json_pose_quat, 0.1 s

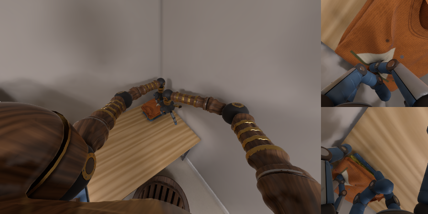R 708 160 136, 17 5 -99, -78 62 -10, 77, tips 0 -84 179, 140 0 161, 0 12 179, 26 0 113. L 850 259 80, 2 -1 -100, -79 62 -2, 33, tips 0 -4 169, -26 0 114, 0 -57 179, -139 0 161. Base. Head 18 50. Camera 113 26 953, 61 20 -77, 31 -95 0
{"right": {"position": [0.708, 0.160, 0.136], "rotation": [0.085, -0.438, 0.895, -0.016], "gripper": 0.077, "thumb": [0.000, -0.084, 0.179], "index": [0.140, 0.000, 0.161], "middle": [0.000, 0.012, 0.179], "ring": [0.026, 0.000, 0.113]}, "left": {"position": [0.850, 0.259, 0.080], "rotation": [0.006, -0.438, 0.899, -0.008], "gripper": 0.033, "thumb": [0.000, -0.004, 0.169], "index": [-0.026, 0.000, 0.114], "middle": [0.000, -0.057, 0.179], "ring": [-0.139, 0.000, 0.161]}, "base": [0.000, 0.000, 0.000], "head": [0.313, 0.873]}

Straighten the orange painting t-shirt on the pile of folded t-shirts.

{"right": {"ring": [0.026, 0.000, 0.114]}, "left": {"position": [0.851, 0.259, 0.080], "rotation": [0.006, -0.438, 0.899, -0.004], "ring": [-0.140, 0.001, 0.160]}}
